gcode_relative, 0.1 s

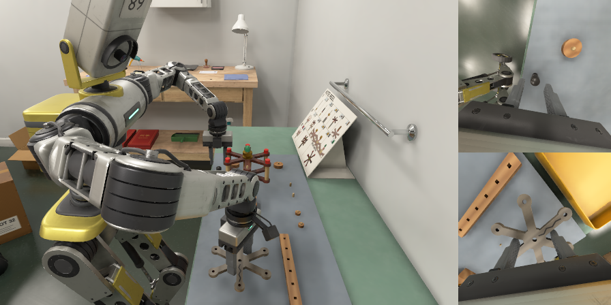R 390 -194 844, 0 0 -100, -51 -86 0, 62. L 304 313 839, 0 0 -100, 100 0 0, 40. Base. Camera 383 -717 1386, -3 90 -44, 100 3 0

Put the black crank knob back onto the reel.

T1 G91 G1 X0.0 Y0.0 Z0.0 A0.0 B0.0 C0.0 S57.8
T2 G91 G1 X0.4 Y0.0 Z-9.0
